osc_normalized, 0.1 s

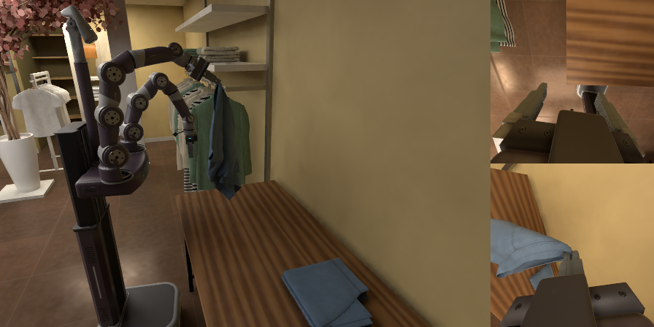R 517 -23 753, 81 13 -57, 56 10 82, 3. L 361 350 289, 0 0 -100, 0 -100 0, 94. Base. Camera 414 -1397 877, 15 92 -36, 99 -17 -1

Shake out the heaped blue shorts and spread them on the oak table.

[0.007, 0.002, -0.004, 0.008, -0.002, -0.001, 0.96, -0.001, -0.004, 0.005, 0.000, -0.016, 0.000, -0.94, 0.000, 0.000, 0.000]
